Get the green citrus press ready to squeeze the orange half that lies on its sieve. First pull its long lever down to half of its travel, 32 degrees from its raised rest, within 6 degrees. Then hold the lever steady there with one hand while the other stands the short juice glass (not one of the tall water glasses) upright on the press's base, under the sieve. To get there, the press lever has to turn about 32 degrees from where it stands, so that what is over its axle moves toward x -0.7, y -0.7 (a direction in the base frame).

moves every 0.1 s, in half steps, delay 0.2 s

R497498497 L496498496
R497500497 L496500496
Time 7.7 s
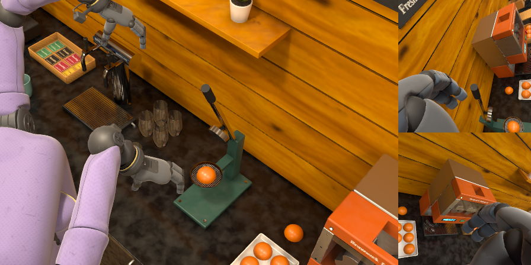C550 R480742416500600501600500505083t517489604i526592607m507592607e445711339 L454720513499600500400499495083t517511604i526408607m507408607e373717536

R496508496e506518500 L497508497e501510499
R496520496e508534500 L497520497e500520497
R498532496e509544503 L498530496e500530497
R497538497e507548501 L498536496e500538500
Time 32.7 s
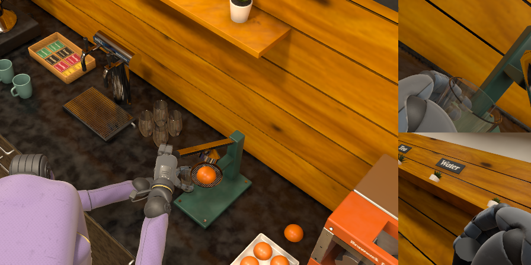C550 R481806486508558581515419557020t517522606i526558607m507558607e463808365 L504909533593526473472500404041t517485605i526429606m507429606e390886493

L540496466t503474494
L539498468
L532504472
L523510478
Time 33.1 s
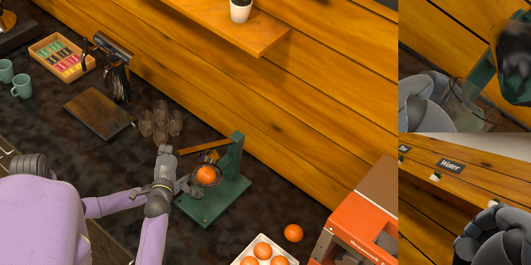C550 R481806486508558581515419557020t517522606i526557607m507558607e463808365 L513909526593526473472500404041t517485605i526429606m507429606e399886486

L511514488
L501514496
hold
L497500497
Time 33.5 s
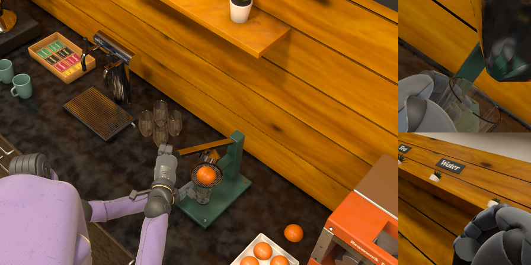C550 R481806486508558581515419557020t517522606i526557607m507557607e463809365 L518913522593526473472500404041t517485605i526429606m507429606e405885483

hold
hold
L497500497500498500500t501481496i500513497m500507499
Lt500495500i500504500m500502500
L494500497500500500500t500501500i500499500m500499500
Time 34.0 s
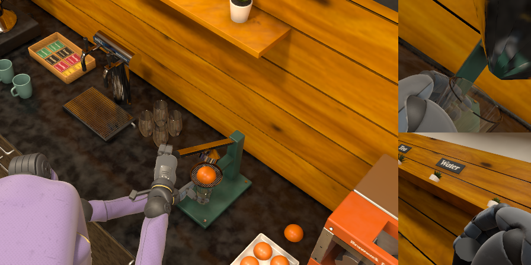C550 R481806486508558581516419557020t517522606i526557607m507557607e463808365 L518913522593526473472500404041t518485605i526429606m507429606e405885484

Rt499529488 Lt500503500i500497500m500497500
L494498497t500506500i500495500m500495500
L494498497t499520500i500482500m500484500
L494496500t499524498i500480500m500481500
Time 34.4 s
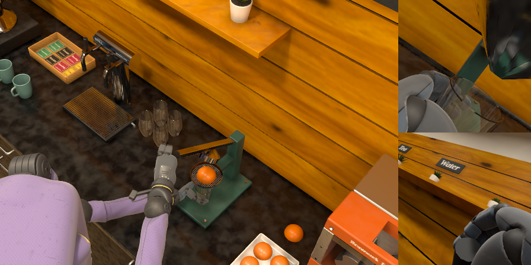C550 R481806486508558581516419557020t517522606i526557607m507557607e463808365 L517913522593526474473500404047t518489605i526426606m507426606e405885483

L492494500t499517498i500486500m500486500
L477488504m500495500
L456484509i500499500
L435480516
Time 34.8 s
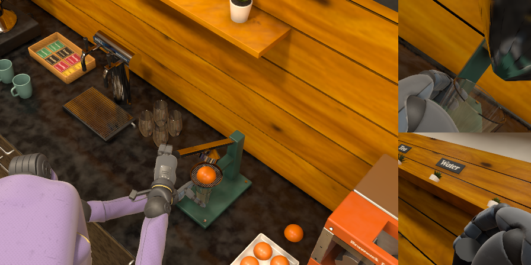C550 R481806486508558581516419557020t517522606i526557607m507557607e463809365 L516913523593526474473500404083t517511604i526408607m507408607e404885483

L420476521
L417474521
L419476520
L430478517
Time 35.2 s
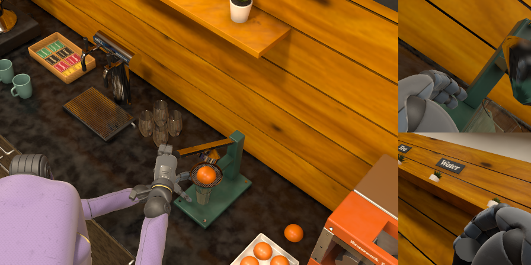C550 R481806486508558581516419557020t517522606i526557607m507557607e463809365 L501909527593526474473500404083t516512604i526408607m507408607e390888485

L441482513
L455484510
L468488508
L483492503
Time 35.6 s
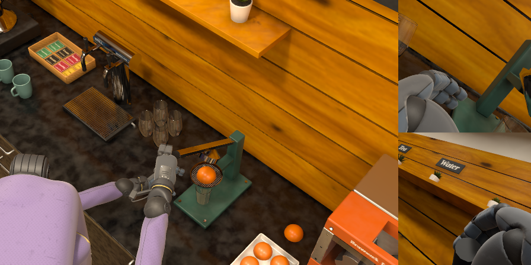C550 R481806486508558581516419557020t517522606i526557607m507557607e463808365 L487905531593526474473500404083t516512604i526408607m507408607e375888488

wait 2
Rt499523492i500482492m500490496
R497496494t499508498i500494498m500497499
Rt500499500i500501500m500501500
R498496493t500497500i500503500m500503500
R497494492t500495500i500505500m500505500 L497496497
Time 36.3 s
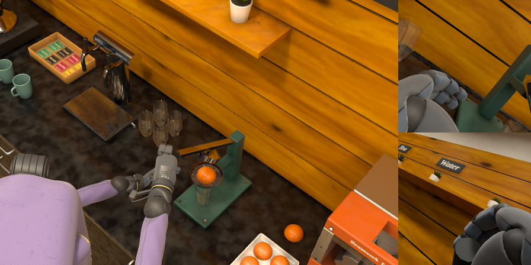C550 R481806486508558581516419557022t517521606i526558607m507558607e463808365 L484904532593526474473500404083t516512604i526408607m507408607e371887489

R495492490t500485499i500514499m500516499
R492484479t500482499i500517499m500520498
R492474465t500487500m500514499e506476464
R491462448e508464453
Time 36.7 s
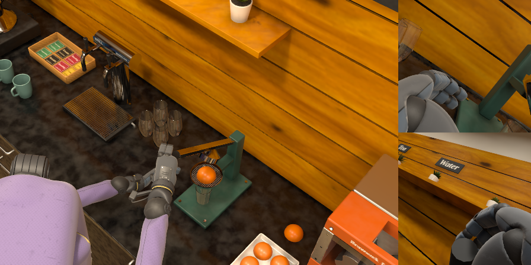C550 R481805484508559581516419557042t517512606i526569607m507569607e463808364 L484904532593526474473500404083t516512604i526408607m507408607e371887489

R491452437m500501500e507468443
R491452434e502464436
R491454437e498458441 Le500500506
R491460445
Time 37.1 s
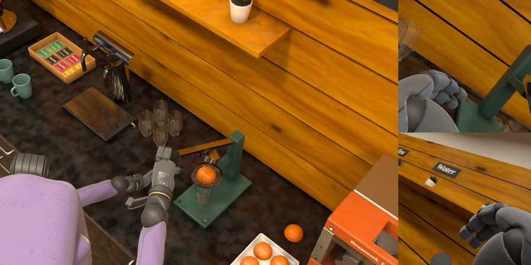C550 R480797473508558581516419557061t517502606i526578606m507578606e464803354 L484904532593526474473500404083t516512604i526408607m507408607e371887489

R491464454
R493474463
R493480475
R494490486
